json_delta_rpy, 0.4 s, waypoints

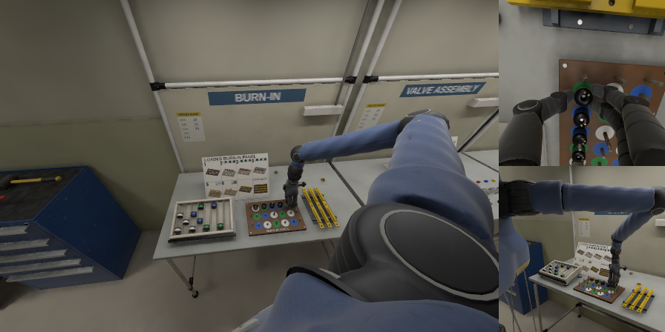R 511 -645 47, -1 1 -100, -87 49 1, 24, tips 0 -24 176, 15 23 178, -15 22 177. Base. Camera 124 -62 891, 62 -45 -64, -59 -81 0

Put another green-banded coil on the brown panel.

{"arm": {"position": {"x": 0.4, "y": 0.3, "z": -7.1}, "rotation": {"roll": 0.2, "pitch": -0.2, "yaw": 0.0}, "grip": 0.17, "thumb": {"thumb_x": 0.0, "thumb_y": -1.6, "thumb_z": -0.1}, "index": {"index_x": 0.0, "index_y": 1.7, "index_z": -0.1}, "middle": {"middle_x": 0.0, "middle_y": 1.6, "middle_z": 0.0}}}
